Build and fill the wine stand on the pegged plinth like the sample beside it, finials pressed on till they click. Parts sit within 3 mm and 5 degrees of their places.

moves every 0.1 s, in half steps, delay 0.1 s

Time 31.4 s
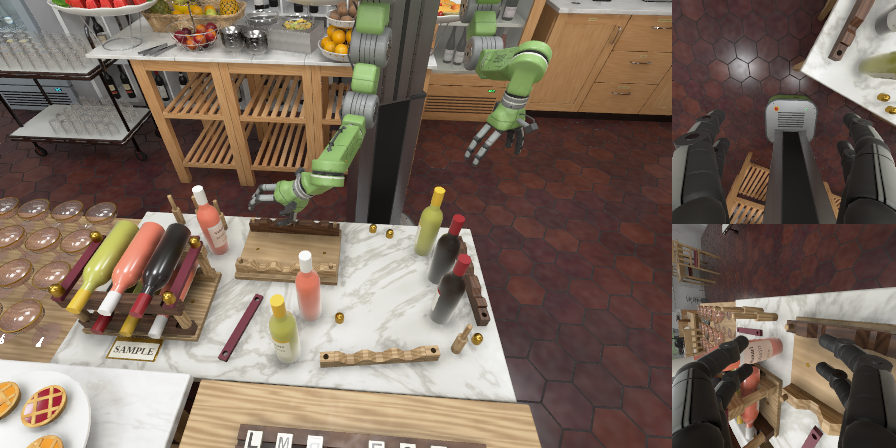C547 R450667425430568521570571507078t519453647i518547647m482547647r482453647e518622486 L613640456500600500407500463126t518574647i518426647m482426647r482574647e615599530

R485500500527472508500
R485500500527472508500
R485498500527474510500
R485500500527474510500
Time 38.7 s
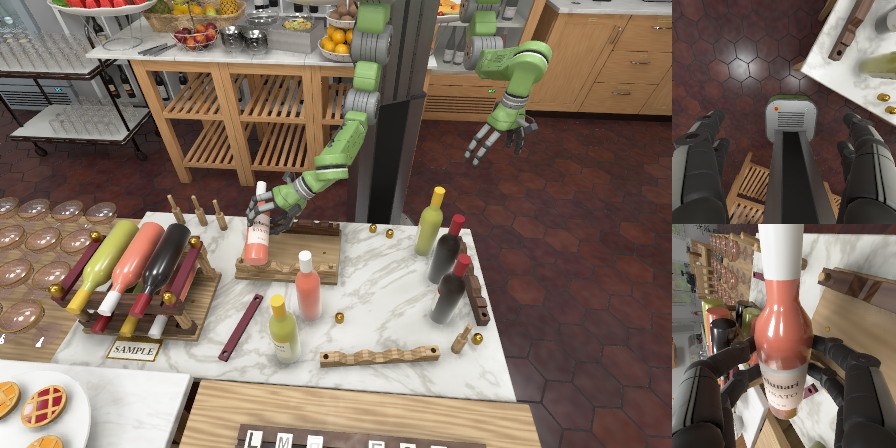C547 R448664410423563486560578521049t519468646i518533646m482533646r482468646e520623492 L613640456500600500407500463126t518574647i518426647m482426647r482574647e615599530

R507544504470514487500
R505536505475510490500
R503528503482508492500
R503520505488506495500
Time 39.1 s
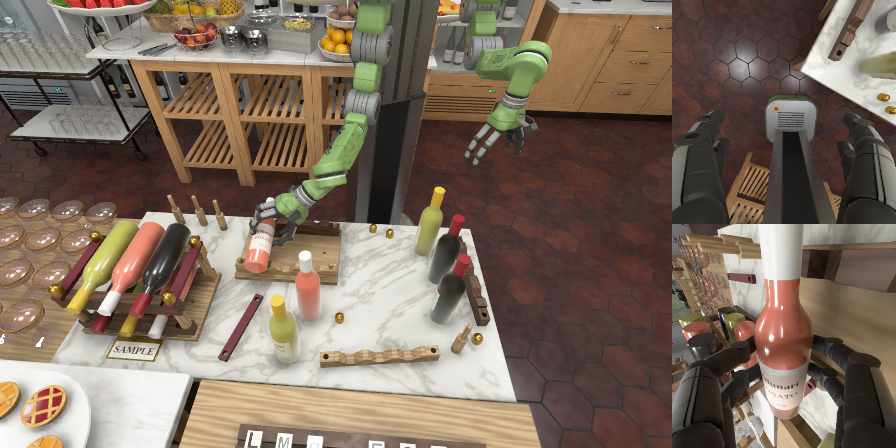C547 R449674410427566480567574500049t519468646i518533646m482533646r482468646e521624494 L613640456500600500407500463126t518574647i518426647m482426647r482574647e615599530

R503506503493502498500
hold
R502494501498500500500
hold
hold
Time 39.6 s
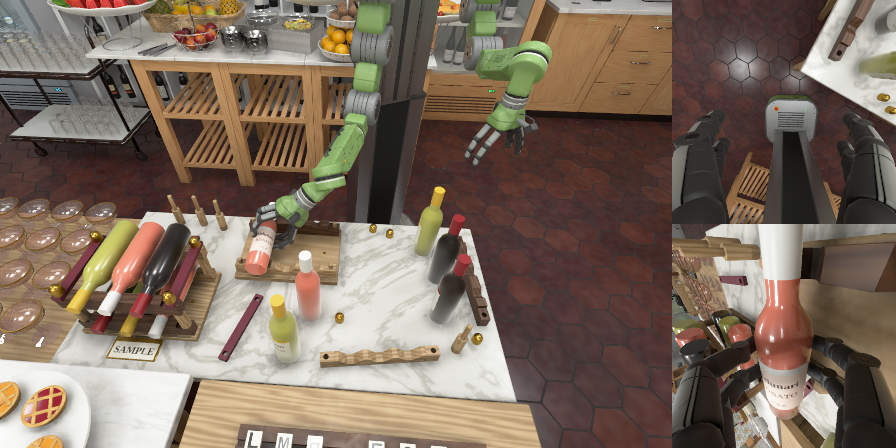C547 R449677410428566479568573496049t519468646i518533646m482533646r482468646e521624495 L613640456500600500407500463126t518574647i518426647m482426647r482574647e615599530

R501502504
R501512504496498501500
R501518504
R500514502
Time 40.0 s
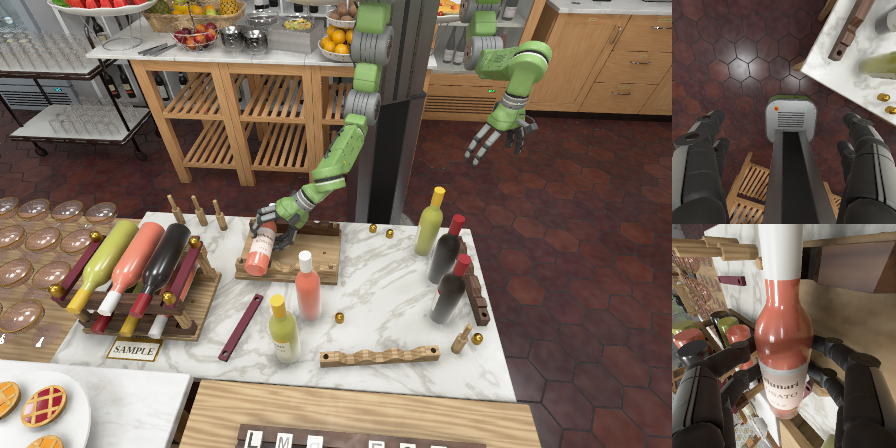C547 R449678410428566479568573496049t519468646i518533646m482533646r482468646e521625495 L613640456500600500407500463126t518574647i518426647m482426647r482574647e615599530

R500510502
R503508503
R503506503
R503506503
